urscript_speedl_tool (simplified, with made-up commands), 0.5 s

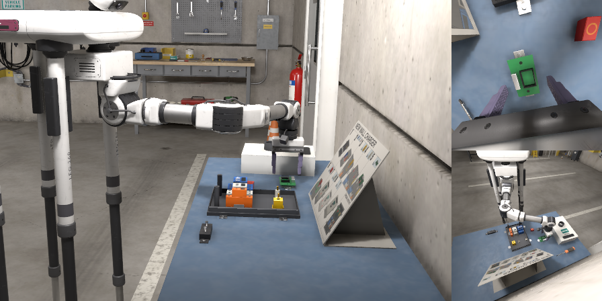R 228 530 1831, 0 100 1, -100 0 6, 80. Base. Camera 584, 0 24 97, 100 -1 0

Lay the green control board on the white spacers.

speedl(in_tool([0.008, -0.008, 0.057, 0.00, 0.00, -0.01]), a=5)
rq_move(95)
set_base([0.000, 0.000, 0.000])
